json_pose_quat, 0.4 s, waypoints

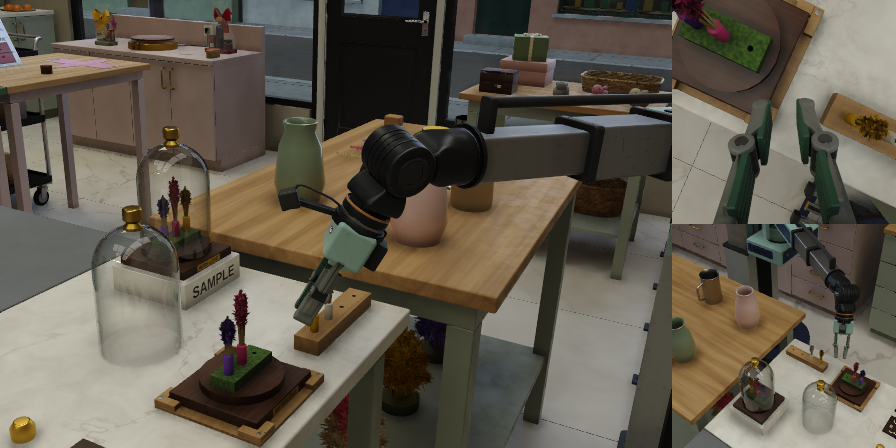R 732 -531 59, 22 -41 -88, -89 -46 0, 19. Base. Camera 1461 -123 490, -84 -42 -35, -46 89 3
{"arm": {"position": [0.732, -0.531, 0.059], "rotation": [0.123, 0.829, -0.504, 0.207], "gripper": 0.019}, "base": [0.000, 0.000, 0.000]}

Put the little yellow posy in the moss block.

{"arm": {"position": [0.665, -0.512, 0.048], "rotation": [0.169, 0.691, -0.681, 0.174], "gripper": 0.022}}
